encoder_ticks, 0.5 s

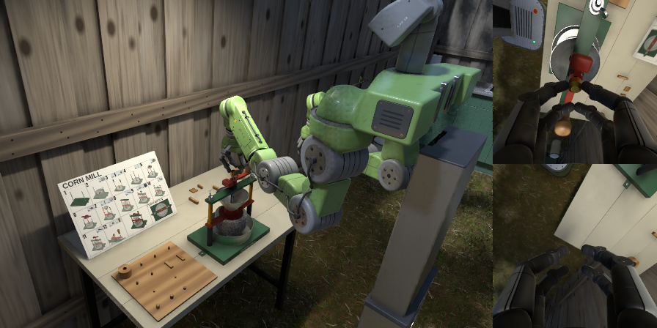R joints 23 -25 94 49 119 144 64, 458 -378 290, 8 -11 -99, 82 57 0, 19, tips 18 -18 146, 18 18 146, -18 18 146, -18 -18 146. L joints -19 9 74 34 65 -143 -86, 553 -6 314, 5 -17 -98, 96 27 0, 17, tips 18 16 146, 18 -17 147, -18 -7 143, -18 6 143. Torso joints 812. Base. Camera -210 862 932, 56 -69 -46, -75 -66 7
2310,1765,3115,2603,3399,3682,2774,19,18,-18,146,18,18,146,-18,18,146,-18,-18,146,1830,2145,2894,2430,2789,422,1075,17,18,16,146,18,-17,147,-18,-7,143,-18,6,143,812,0,0,2048

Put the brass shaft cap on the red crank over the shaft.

2310,1765,3115,2603,3399,3683,2774,20,18,-18,146,18,18,146,-18,18,146,-18,-18,146,1825,2148,2856,2448,2763,455,1052,2,18,8,143,18,-4,143,-18,-6,142,-18,3,142,812,0,0,2048
